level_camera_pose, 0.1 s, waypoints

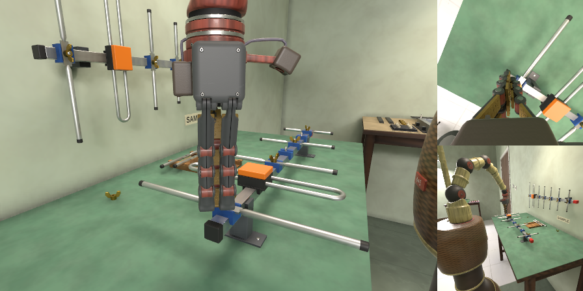R -3 141 278, 0 100 0, -11 0 99, 0. Base. Camera 246, 0 26 97, 100 0 0
R499535320500600500489500599000 B500500500

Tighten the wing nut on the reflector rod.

R495535323500600500482500598000 B501501500
